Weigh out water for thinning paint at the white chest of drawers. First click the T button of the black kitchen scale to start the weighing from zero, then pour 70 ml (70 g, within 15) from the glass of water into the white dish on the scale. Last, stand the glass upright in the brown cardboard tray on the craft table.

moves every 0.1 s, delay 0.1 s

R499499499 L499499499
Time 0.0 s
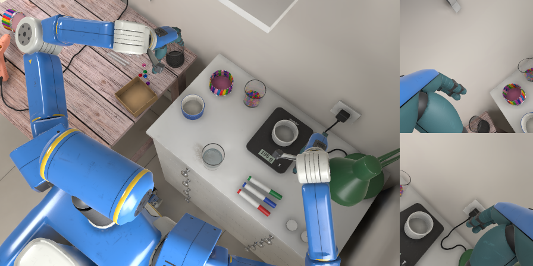C569 R585754329500600500560500580096t515488623i521606624m504606625e577744236 L486727396500600500440500420096t515512623i521394624m504394625e399714401

R497504499498500499500 L501504497498501498500
R493514500495501497500 L504513493495502496500
R488527501491502495500 L506522489493504493500
R484539501488503493500 L508528486491505491500
R481546501486504491500 L510533484489506490500
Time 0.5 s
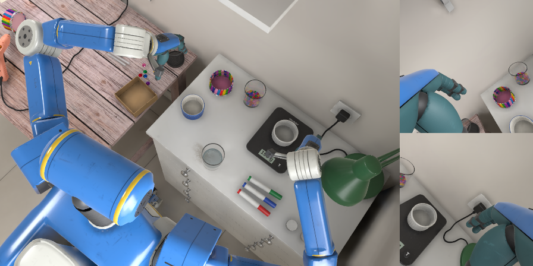C569 R582764329505599489562506578096t515488623i521606624m504606625e578745238 L489735392508599491437498423096t515512623i521394624m504394625e396720402

R480550502485504490500e503519527 L512536482487506489500
R480550502485503491500e502515531 L513538482487506488500
R481551501485503492500e503505528 L514539481487506487500
R484550500486503492500e503496528 L514539481487507487500
R487548500488503493500e502496528 L513539480486507488500
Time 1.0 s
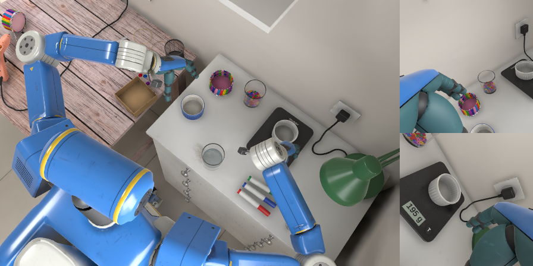C569 R574789329518591463568516572096t515488623i521606624m504606625e580749252 L496755382524591468428495431096t515512623i521394624m504394625e390736402

R490546500491502494500e500502525 L513539481487507488500
R494546500493502496500e499505521 L514540480487506488500
R497539499495501498500e499506514 L515540480487506488500
R499528499497501499500 L515540480486506488500
R499519499 L515540480487507488500
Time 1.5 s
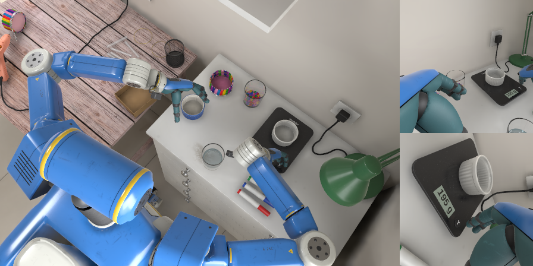C569 R571810329523585452571520567096t515488623i521606624m504606625e580751261 L504774371536575444419495441096t515512623i521394624m504394625e386757398

R499513499 L515540480487507488500
R499508499 L514536481488506488500
L512533483489505490500
R500495499 L510527487492504492500
R500486499 L509523489493503493500
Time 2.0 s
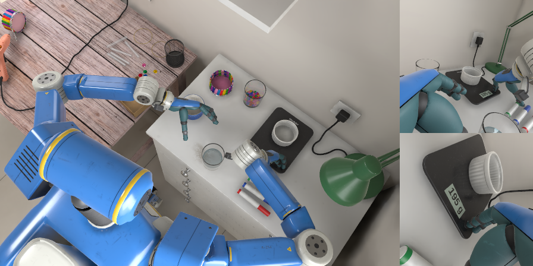C569 R571813329523584452571519567096t515488623i520606624m504606625e579752261 L511791362541555427413499451096t515512623i521394624m504394625e387776391

R501474498500499501500 L507516492495502495500e504513493
R502462497501498502500
R505454494502496504500
R507451491503494506500
R510452490503494507500
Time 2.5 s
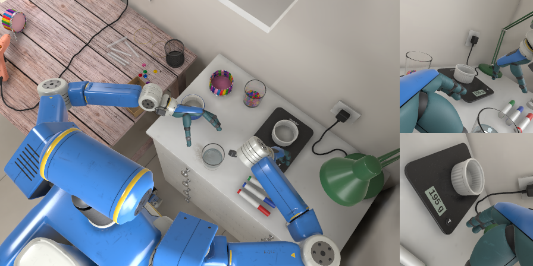C569 R573796327521587455567521571096t515488623i521606624m504606625e581741255 L513796360542550424412500452096t515512623i521394624m504394625e388779389

R510455490504494507500
R508463492503495506500
R505473494502496504500
R502484497501498502500
R501492499
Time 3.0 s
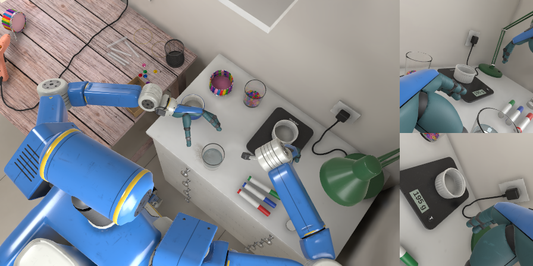C569 R577780324517590461559523577096t515488623i521606624m504606625e579730244 L513796360542550424412500452096t515512623i521394624m504394625e388779389

hold
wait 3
R499499499
R498498499 L498498499
R498498498 L498498498
hold
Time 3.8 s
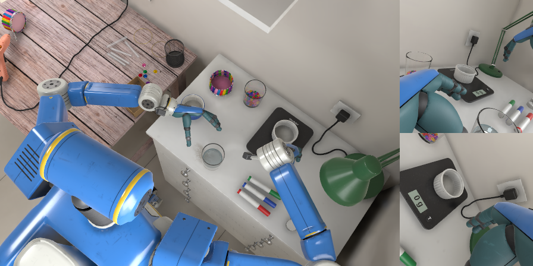C569 R577780324517590461559523577096t515488623i521606624m504606625e579730244 L512795360542550424412500452096t515512623i521394624m504394625e388779389

hold
L499498499
hold
L500500498t500496501i500505501m500505500
L503505493
L507512487t500496501i500507501m500505500
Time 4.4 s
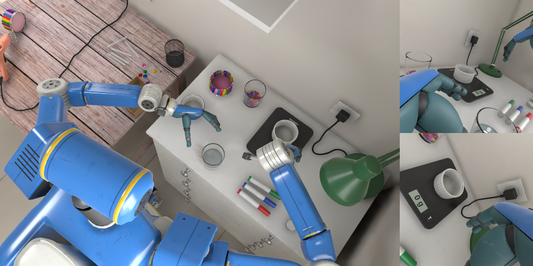C569 R577779324517590461559523577096t515488623i521606624m504606625e579730244 L513796359541550424412500452096t515509624i521399625m504398625e388780389

L510518480t500494500i500505500m500505500
L513522475t500494500i500505500m500505500
L514520474t500495500i500504500m500505500
L513517476t500495500i500504500m500505500
L510513480500500500500t500494500i500504500m500505500
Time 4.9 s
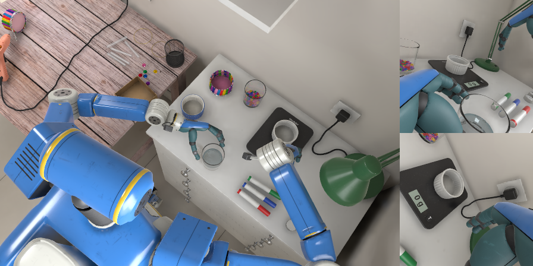C569 R577780324517590461559523577096t515488623i521606624m504606625e579730244 L519806347541550424412500452080t515501624i521407626m504405625e395790384

L507509485i500504500m500505500
L503504492t500495500i500499500m500505500
Lt500495500m500505500
L499499499t500499500i500499500m499500500
Lt500482499i500513500m500506499
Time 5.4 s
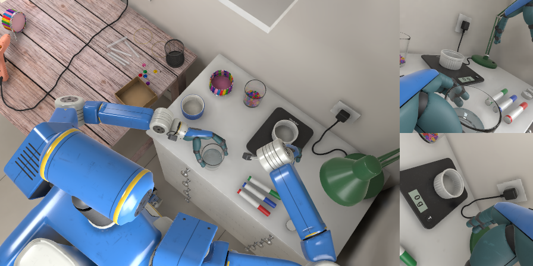C569 R577779324517590461559523577096t515488623i521606624m504606625e579730244 L521809343541550424412500452073t516496624i521407626m504410625e397793381

Lt501465496i499524499m500512499
Lt503455490i499529497m501517498
hold
Lt503454488i500529495m500519497
hold
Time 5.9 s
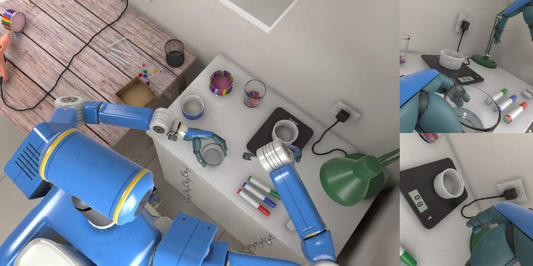C569 R577780324517590461559523577096t515488623i521606624m504606625e579730244 L521809343541550424412500452066t516492624i521413625m504411625e398793381

hold
hold
hold
L499490500
L501480501
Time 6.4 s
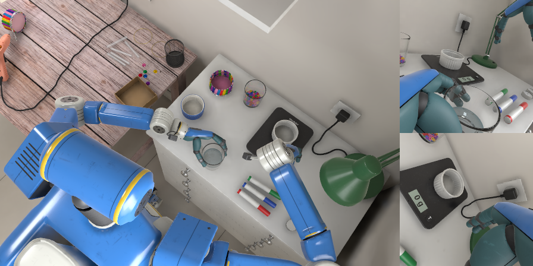C569 R577780324517590461559523577096t515488623i521606624m504606625e579730244 L521808343541550424412500452066t515492624i521413625m504411625e398793381

L507467505
L514460509500499500500
L523457514
L530460518500498500500
L538468523
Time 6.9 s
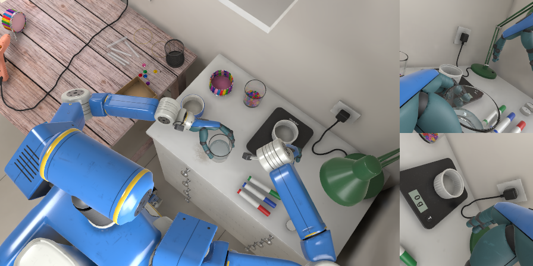C569 R577779324517590461559523577096t515488623i521606624m504606625e579730244 L530791349542550424413500451066t514492624i521413625m504411625e408787387

L543479525500498499500
L546489528500497499500
L547494529
L547497529501497500500
L547498529501497500500
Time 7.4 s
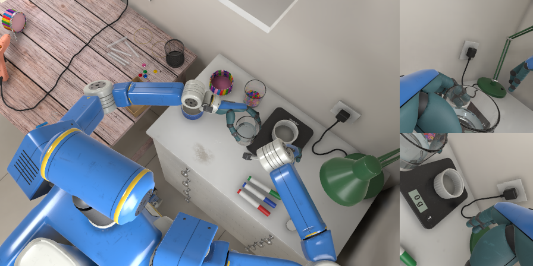C569 R577780324517590461559523577096t515488623i521606624m504606625e579730244 L554786362545550426414500448066t514492624i521413625m504411625e430781389

L546498528502496500500
L546498529503496499500
L545498528508497499500
L543498526512497499500
L536497521514497500500t505454489i499529496
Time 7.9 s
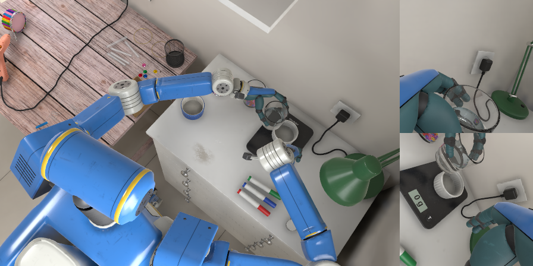C569 R577780324517590461559523577096t515488623i521606624m504606625e579730244 L578786376548556432417505445066t514492624i521413625m504411625e452772384

L527498516514498500500
L517498511511499500500
L510498507508499500500
L504497504
hold
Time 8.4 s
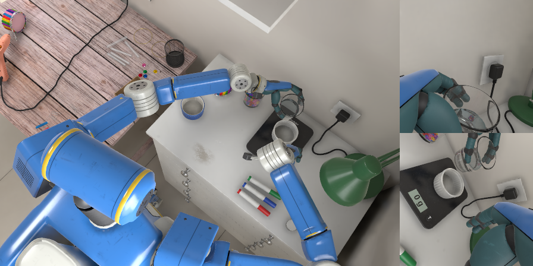C569 R577780324516590461559523577096t515488623i521606624m504606625e579730244 L588787381549565442418513445066t515492624i521413625m504411625e462765380

hold
L497497499501500499500
hold
hold
L498497498507499500500
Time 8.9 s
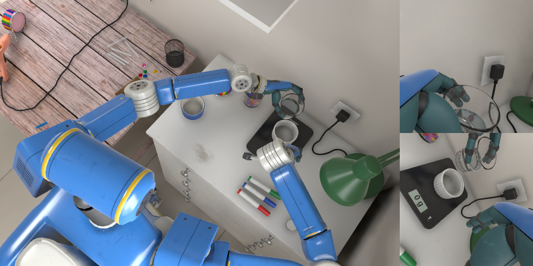C569 R577780324516590461559523577096t515488623i521606624m504606625e579730244 L588787381550566443418514445066t515492624i521413625m504411625e462765380

L498498496514499501500e499493505
L498499494518500501500e498491506
L498501494519500501500e499493504
L498503493519500501500e500497501
L498505493519500501500e501500499
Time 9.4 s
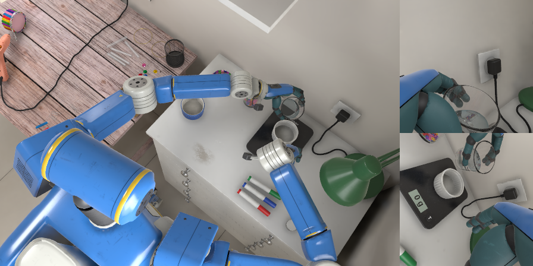C569 R577780324516590461559523577096t515488623i521606624m504606625e579730244 L588789380549579464418528450066t516493624i521413625m504411625e461763382

L498510493519500501500e501503497
L498513493519500500500e502507496
L498510494518500500500
L498504496518500500500
L498498497515500500500
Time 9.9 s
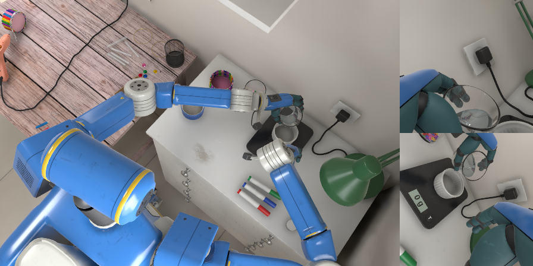C569 R577780324516590461559523577096t515488623i521606624m504606625e579730244 L589795378549587491418542461066t516493624i520413625m504411625e461766381

L498497498511500500500t503451486i500533494m501521496
L498498497509500500500
L498499498508500500500
L497499498507500500500
L497498499506500500500
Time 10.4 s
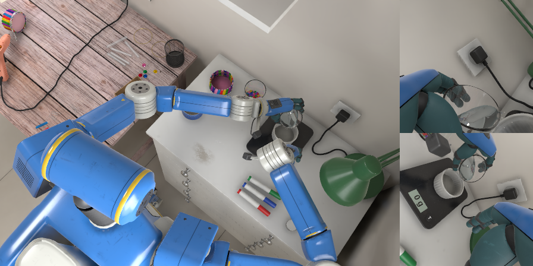C569 R577780324516590461559523577096t515488623i521606624m504606625e579730244 L589796378549587504418548468066t517493624i521413625m504411625e461767380

L498498498506500500500
L498497498506500500500
L498497499506500500500
L498496499506500500500
L498496499506500500500
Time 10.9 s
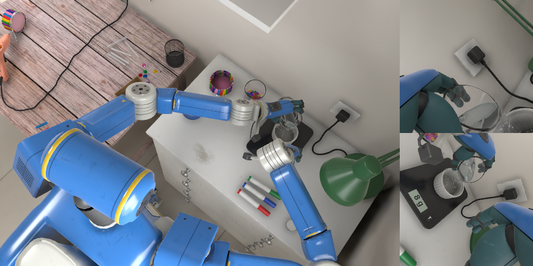C569 R577780324516590461559523577096t515488623i521606624m504606625e579730244 L588796378549586513418551473066t517493624i521413625m504411625e461768379

L498496499506500500500
L498497499506500500500
L498497499505500500500
L498497498505500500500
L498497498505500500500
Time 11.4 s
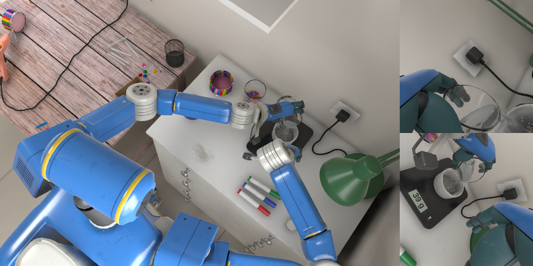C569 R577780324516590461559523577096t515488623i521606624m504606625e579730244 L588796378549585521418553478066t517493624i521413625m505411625e462768379

L498497498506500500500
L498497498506500500500
L498497498505500500500
L498497498505500500500
hold
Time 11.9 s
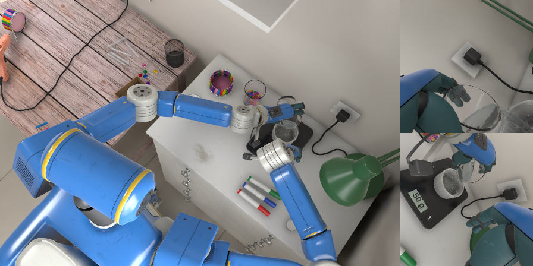C569 R577780324516590461559523577096t515488623i521606624m504606625e579730244 L588796378549582528418555483066t517493624i521413625m505411625e462769378

hold
hold
hold
hold
L498496499500500500500
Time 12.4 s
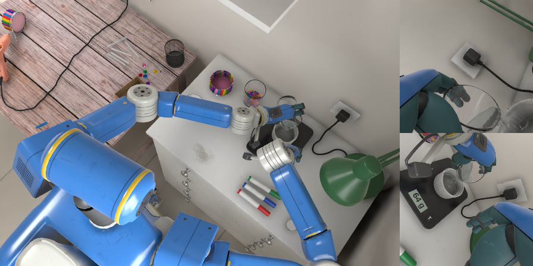C569 R577780324516590461559523577096t515488623i521606624m504606625e579730244 L588796378549582529418555483066t517493624i521413625m505411625e462769378

L498497500496500500500
L498497501492500500500
L497498503487500499500
R498498500 L497497502485500499500e499494504
L497497502483500499500
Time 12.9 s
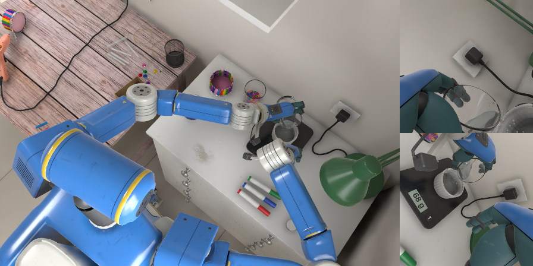C569 R577780324516590461559523577096t515488623i521606624m504606625e579730244 L588796378549586515418552475066t517493624i521413625m505411625e461768379

L498495501483500500500
L498495502483500500500
L498494502484500499500
L498494503484500499500
L498493502484500500500
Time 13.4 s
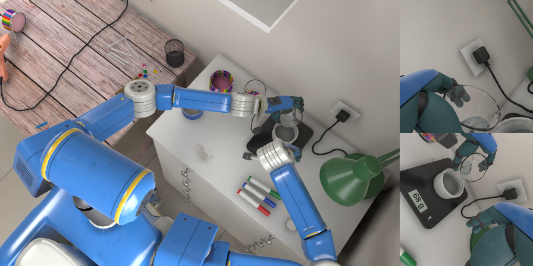C569 R577780324516590461559523577096t515488623i521606624m504606625e579730244 L588795378549587490418542461066t517493624i521413625m505411625e461766381

L498488503483500500500
L498484503484500499500
L498483505484500499500
L498487505485500499500
L498492503490500499500
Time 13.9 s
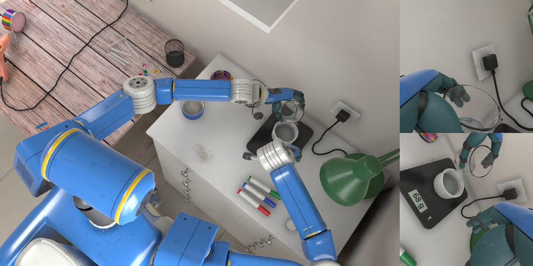C569 R577780324516590461559523577096t515488623i521606624m504606625e579730244 L588789380549580466418529451066t516493624i521413625m505411625e461762382

hold
hold
hold
L497497499
hold
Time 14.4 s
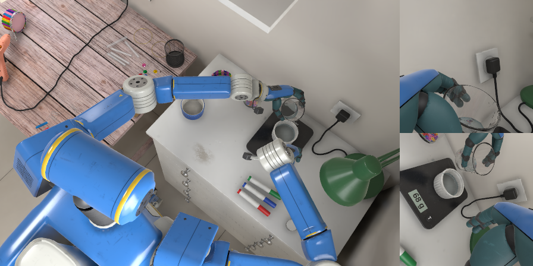C569 R577780324516590461559523577096t515488623i521606624m504606625e579730244 L589789380550579463418528450066t516493624i521413625m505411625e461762382

L497497500500500500500
hold
hold
hold
hold
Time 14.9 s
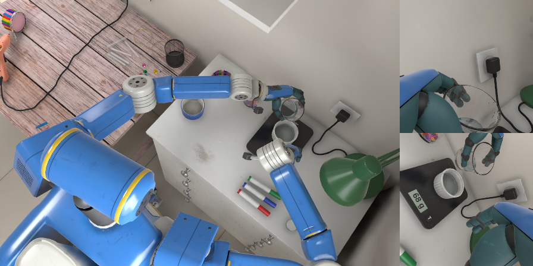C569 R577780324516590461559523577096t515488623i521606624m504606625e579730244 L588789380549579463418528450066t516493624i521413625m505411625e461762383

hold
hold
hold
hold
hold
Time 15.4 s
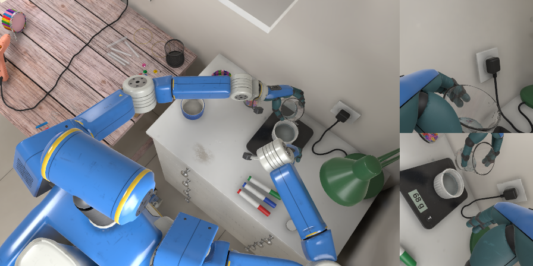C569 R577780324516590461559523577096t515488623i521606624m504606625e579730244 L588789380550579463418528450066t516493624i521413625m505411625e461762383

hold
hold
hold
hold
hold
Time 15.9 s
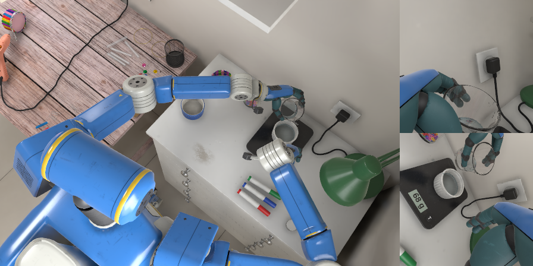C569 R577780324516590461559523577096t515488623i521606624m504606625e579730244 L588789380549579463418528450066t516493624i521413625m505411625e461762383

hold
hold
hold
hold
hold
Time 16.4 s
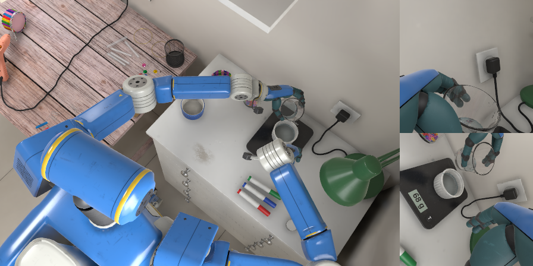C569 R577780324516590461559523577096t515488623i521606624m504606625e579730244 L588789380549579463418528450066t516493624i521413625m505411625e461762383

hold
hold
hold
hold
hold
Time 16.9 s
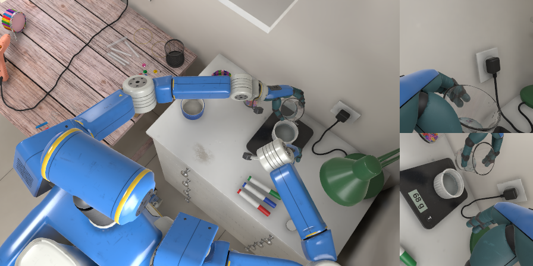C569 R577780324516590461559523577096t515488623i521606624m504606625e579730244 L588789380549579463418528450066t516493624i521413625m505411625e461762383

hold
hold
hold
hold
hold
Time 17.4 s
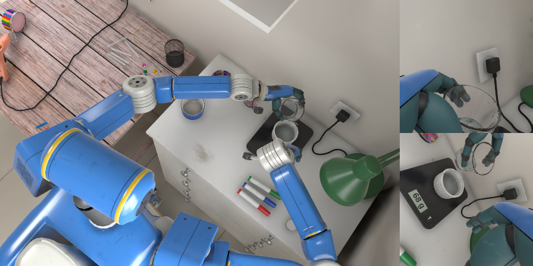C569 R577780324516590461559523577096t515488623i521606624m504606625e579730244 L588789380549579463418528450066t516493624i521413625m505411625e461762383

hold
hold
hold
hold
hold
